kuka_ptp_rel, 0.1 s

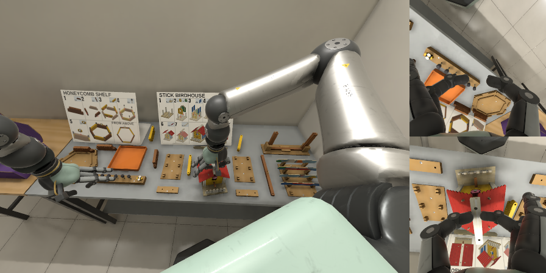R joints 108 42 -119 129 -69 0 99, 406 -192 132, 2 -1 -100, 26 97 0, 10, tips 0 -16 129, 23 83 143, 0 11 130, -23 86 142. L joints 114 51 -121 111 -73 9 68, 492 291 164, 0 0 -100, -18 98 0, 28, tips 0 24 129, 23 -103 129, 0 -22 130, -23 -101 131. Torso joints 735. Base. Camera 128 -31 681, 62 -27 -74, -39 -92 0

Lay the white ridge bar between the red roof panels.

R: PTP_REL {A1 -0.22, A2 0.04, A3 -0.11, A4 -0.08, A5 0.10, A6 -0.25, A7 -0.14}
R: GRIP(0.0)
L: GRIP(27.7)
